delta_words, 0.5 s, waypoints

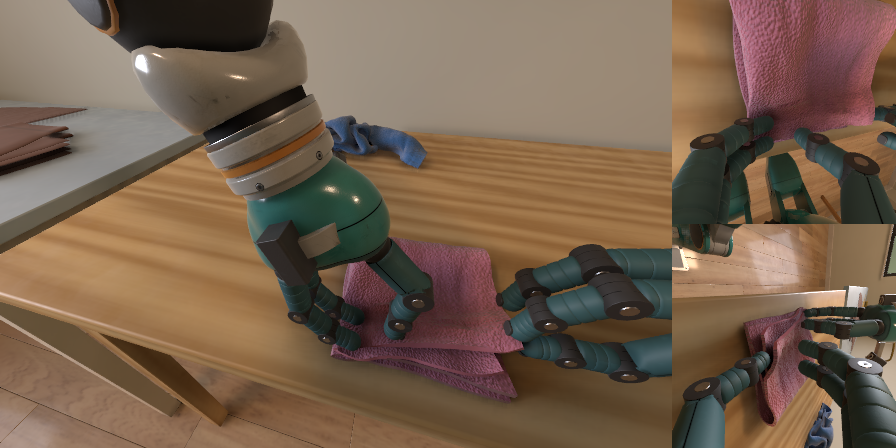R 148 171 87, -79 58 22, -56 -82 14, 28, tips 0 -23 146, 12 22 147, -12 22 147. L 30 195 104, 39 92 -11, 89 -40 -23, 20, tips 0 19 145, 12 -18 146, -12 -18 147. Base. Head 14 39. Camera 230, 0 63 78, 100 0 0

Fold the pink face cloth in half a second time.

R right 2 down 17 near 1 open 1t500500500i500501500m500500500 L down 1 open 3t500500500i500497502m500498500 B500500500 E500500
